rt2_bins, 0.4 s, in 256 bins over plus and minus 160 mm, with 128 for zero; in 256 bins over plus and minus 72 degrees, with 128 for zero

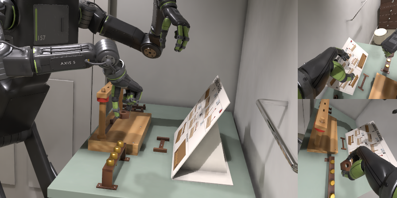R 504 -52 191, 0 0 -100, 0 100 0, 22, tips 14 20 124, 15 69 125, 6 45 63, -11 43 56, -22 42 51. L 512 181 386, -2 -18 -98, -99 16 -1, 54, tips 15 -13 124, 23 -82 126, 7 -81 125, -10 -40 66, -22 -39 59. Base. Camera 1242 -960 547, -56 79 -25, 80 59 7

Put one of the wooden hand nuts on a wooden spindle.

0 108 138 141 128 128 137 237 128 128 128 128 128 128 128 128 128 128 128 128 128 128 128 128 128 128 128 128 128 112 128 128 128 128 128 128 128 128 128 128 128 128 128 128 128 128 128 128
